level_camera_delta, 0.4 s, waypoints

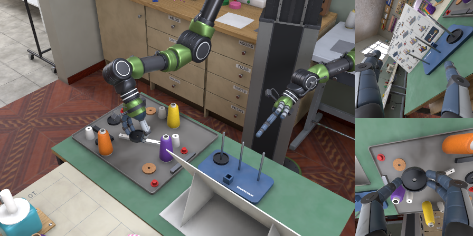R -142 827 921, 0 100 -1, -72 0 69, 49, tips 0 -33 144, 12 32 146, -12 34 146. L 326 817 963, -58 8 -81, -31 90 31, 126, tips 0 75 145, 12 -74 147, -12 -74 147. Base. Camera 1787, 0 63 77, 100 0 0

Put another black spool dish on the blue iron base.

R662472475500500500486t500532489i500474493m500474493 L501500500500500500500i500500500m500500500 B500500500
